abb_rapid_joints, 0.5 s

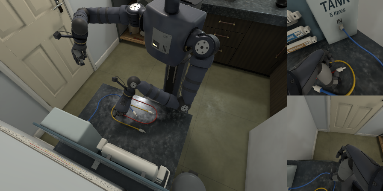R joints 83 59 -65 120 75 -112 156, 491 -275 255, 34 38 -86, -4 -91 -42, 20, tips 17 23 106, 17 71 108, 6 44 74, -10 40 66, -21 39 59. L joints 27 10 -52 111 -3 -94 80, 493 -18 43, 11 -31 -95, -94 -35 0, 19, tips 17 -23 107, 17 -71 108, 6 -43 74, -10 -40 67, -21 -39 60. Torso joints 717. Base. Camera 698 414 855, -40 -39 -83, -66 75 -4
T_ROB_R: MoveAbsJ [83.1,59.1,-65.1,119.8,75.3,-112.3,156.3], vmax, fine, tool0;
T_ROB_R: g_MoveTo 19.6;
T_ROB_R: Set_thumb [16.8,22.7,106.4];
T_ROB_R: Set_index [16.8,70.9,107.6];
T_ROB_R: Set_middle [6.4,43.7,74.3];
T_ROB_R: Set_ring [-10.1,40.3,65.9];
T_ROB_R: Set_little [-21.4,38.5,59.2];
T_ROB_L: MoveAbsJ [27.4,9.6,-52.0,111.3,-3.4,-93.9,79.5], vmax, fine, tool0;
T_ROB_L: g_MoveTo 19.4;
T_ROB_L: Set_thumb [17.0,-22.9,106.6];
T_ROB_L: Set_index [16.9,-71.1,107.9];
T_ROB_L: Set_middle [6.1,-43.5,74.5];
T_ROB_L: Set_ring [-9.6,-40.5,66.6];
T_ROB_L: Set_little [-21.2,-38.9,60.0];
Set_torso [716.6];
Set_base [0.0,0.0,0.0];

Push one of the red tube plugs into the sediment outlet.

T_ROB_R: g_MoveTo 19.7;
T_ROB_R: Set_thumb [16.9,22.9,106.8];
T_ROB_R: Set_index [16.7,71.4,107.6];
T_ROB_R: Set_middle [6.4,43.7,73.8];
T_ROB_R: Set_ring [-10.1,40.1,65.2];
T_ROB_R: Set_little [-21.1,38.5,59.2];
T_ROB_L: MoveAbsJ [24.0,12.9,-51.6,111.2,-2.8,-84.7,79.9], vmax, fine, tool0;
T_ROB_L: g_MoveTo 19.6;
T_ROB_L: Set_thumb [16.8,-22.9,107.0];
T_ROB_L: Set_index [17.1,-70.6,107.1];
T_ROB_L: Set_middle [6.0,-44.1,74.0];
T_ROB_L: Set_little [-21.0,-39.7,59.3];
